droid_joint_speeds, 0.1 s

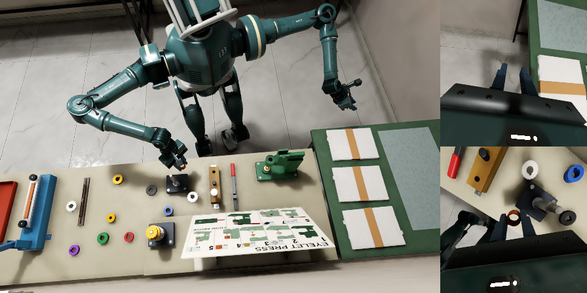R joints 114 65 -122 125 -95 63 -151, 413 -242 121, 23 13 -97, 50 -87 0, 27. L joints -1 95 -25 106 -144 68 -75, 392 624 84, 29 67 -68, 92 -39 0, 28. Torso joints 365. Base. Camera 825 -158 1159, -39 9 -92, 33 94 -5

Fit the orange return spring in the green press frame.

[-0.01, 0.00, 0.00, -0.02, 0.01, -0.01, -0.03, 0.80, 0.01, -0.03, 0.03, 0.00, -0.01, 0.04, -0.03, 0.75, 0.000, 0.009, 0.141, 0.10]
